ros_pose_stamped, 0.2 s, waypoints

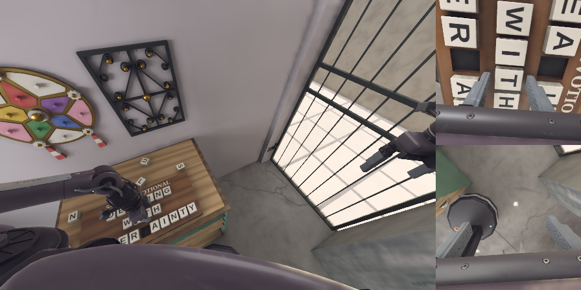R 402 -418 380, 0 0 -100, 0 -100 0, 110. L 260 345 57, 0 0 -100, 82 58 0, 52. Base. Camera 130 12 725, 64 10 -76, 16 -99 0
right_pose: {position: {x: 0.4023, y: -0.4175, z: 0.3799}, orientation: {x: -1.000, y: 0.000, z: 0.001, w: 0.000}}
right_gripper: {position: 0.1100}
left_pose: {position: {x: 0.2603, y: 0.3453, z: 0.0565}, orientation: {x: 0.459, y: 0.888, z: -0.001, w: 0.001}}
left_gripper: {position: 0.0520}
base: {forward: 0.0000, left: 0.0000, turn_left: 0.000}

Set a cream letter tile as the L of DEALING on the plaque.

right_pose: {position: {x: 0.4022, y: -0.4177, z: 0.3799}, orientation: {x: -1.000, y: 0.000, z: 0.001, w: 0.000}}
left_pose: {position: {x: 0.2727, y: 0.3552, z: 0.0761}, orientation: {x: 0.497, y: 0.867, z: -0.001, w: 0.000}}
